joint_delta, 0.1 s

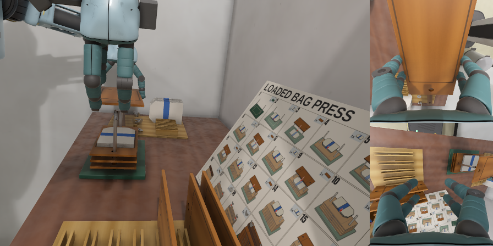R joints 94 69 -84 104 113 -88 -59, 449 -248 265, -4 37 -93, -10 92 38, 50, tips 19 -33 131, 19 33 131, -19 33 131, -19 -33 131. L joints 73 45 -70 118 -97 101 -102, 405 136 192, -1 -2 -100, -99 -14 2, 107, tips 19 61 131, 19 -62 131, -19 -62 131, -19 61 131. Torso joints 740. Base. Camera 517 -639 333, 10 96 -27, 99 -7 10

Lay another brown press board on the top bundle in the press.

R500500500500500500500501t500499500i500500500m500500500r500499500 L495501488507481494465485t500486503i500526504m500524504r500476504 B500500500
